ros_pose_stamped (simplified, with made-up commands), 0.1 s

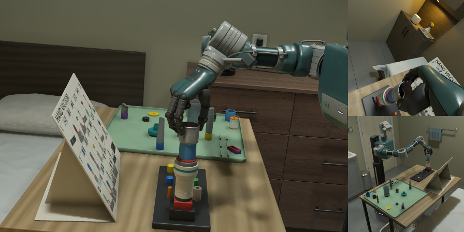R 573 163 247, -1 1 -100, 94 34 0, 41, tips 15 17 124, 24 73 126, 6 73 125, -10 42 56, -22 42 51. Base. Camera 880 1192 615, -24 -92 -31, -97 23 7
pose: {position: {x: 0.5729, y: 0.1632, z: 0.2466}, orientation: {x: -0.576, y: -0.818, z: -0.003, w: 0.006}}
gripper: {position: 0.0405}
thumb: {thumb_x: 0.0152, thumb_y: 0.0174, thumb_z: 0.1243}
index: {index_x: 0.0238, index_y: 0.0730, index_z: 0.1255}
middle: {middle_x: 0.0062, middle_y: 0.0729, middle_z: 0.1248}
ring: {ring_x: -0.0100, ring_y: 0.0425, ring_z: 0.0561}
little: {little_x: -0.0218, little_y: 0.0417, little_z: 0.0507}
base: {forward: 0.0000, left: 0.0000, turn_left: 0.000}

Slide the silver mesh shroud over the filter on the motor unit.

pose: {position: {x: 0.5719, y: 0.1641, z: 0.2443}, orientation: {x: -0.576, y: -0.818, z: -0.002, w: 0.006}}
gripper: {position: 0.0260}
thumb: {thumb_x: 0.0160, thumb_y: 0.0261, thumb_z: 0.1231}
index: {index_x: 0.0236, index_y: 0.0680, index_z: 0.1248}
middle: {middle_x: 0.0061, middle_y: 0.0695, middle_z: 0.1240}
ring: {ring_x: -0.0101, ring_y: 0.0427, ring_z: 0.0561}
little: {little_x: -0.0211, little_y: 0.0408, little_z: 0.0511}
